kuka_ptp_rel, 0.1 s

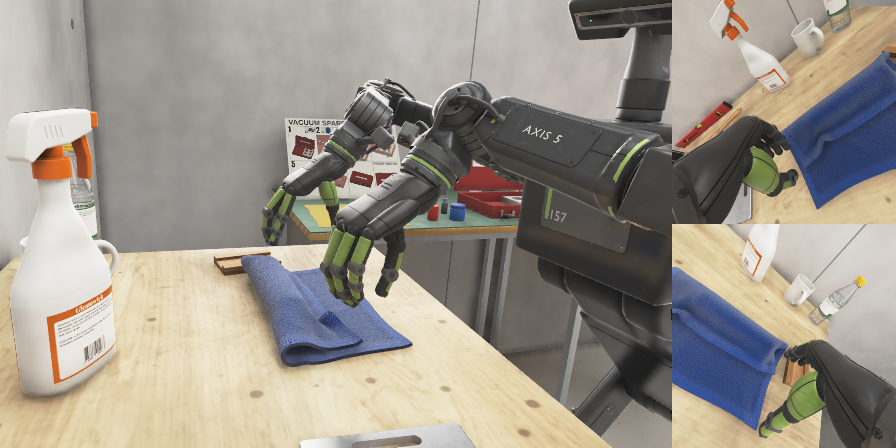R joints 115 53 -107 119 -111 72 -107, 485 -196 67, 0 0 -100, 100 -4 0, 96, tips 15 -12 123, 21 105 124, 4 106 125, -12 107 122, -28 104 102. L joints 94 30 -80 109 61 -91 74, 503 64 81, 0 0 -100, -100 4 0, 31, tips 15 -24 124, 21 -69 125, 4 -70 125, -12 -70 121, -28 -72 109. Torso joints 341. Base. Camera 739 543 296, -37 -89 -26, -93 37 5

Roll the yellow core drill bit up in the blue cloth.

R: PTP_REL {A1 1.52, A2 0.84, A3 0.71, A4 -1.09, A5 2.24, A6 0.75, A7 -2.61}
L: PTP_REL {A1 0.11, A2 -2.23, A3 -1.05, A4 -2.03, A5 -3.31, A6 1.11, A7 0.49}
L: GRIP(30.5)
